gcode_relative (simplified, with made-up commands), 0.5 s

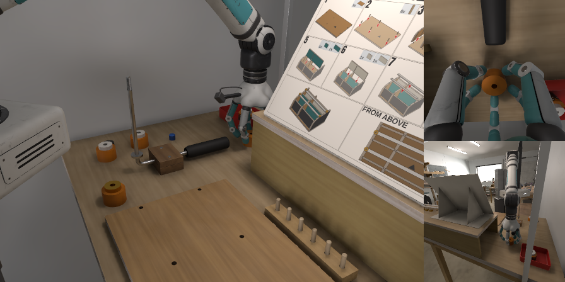R 602 -327 31, -1 0 -100, 98 -20 -1, 57, tips 0 -37 147, 35 -11 147, 22 30 146, -22 30 147, -35 -11 147. Base. Camera -266 -483 455, 85 26 -45, 29 -96 0

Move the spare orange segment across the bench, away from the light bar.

G91 G1 X-0.6 Y0.0 Z-1.0 A0.0 B0.0 C0.0 S42.7
M100 (thumb) 0.0 8.5 0.7
M100 (index) -8.4 3.3 -0.1
M100 (middle) -5.1 -7.0 -0.1
M100 (ring) 5.2 -7.4 -0.1
M100 (little) 8.3 3.3 -0.1
